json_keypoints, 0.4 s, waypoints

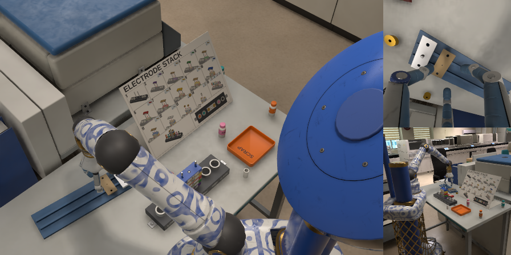R 406 -332 923, -1 0 -100, 85 52 -1, 59, tips 0 -38 147, 33 19 146, -32 19 146. Base. Camera 173 466 2111, -5 -64 -77, -100 8 0
{"arm": {"points": [406.9, -332.1, 1043.3, 372.4, -353.0, 923.5, 440.0, -311.5, 923.0], "thumb": [0.0, -37.7, 146.7], "index": [33.0, 19.1, 146.4], "middle": [-32.3, 18.6, 146.2]}, "base": [0.0, 0.0, 0.000]}

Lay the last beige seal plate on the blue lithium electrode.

{"arm": {"points": [405.2, -333.3, 996.9, 370.6, -354.2, 877.1, 438.3, -312.6, 876.6], "thumb": [0.0, -37.1, 146.8], "index": [32.7, 18.6, 147.1], "middle": [-32.0, 18.5, 146.4]}, "base": [0.0, -0.1, 0.000]}
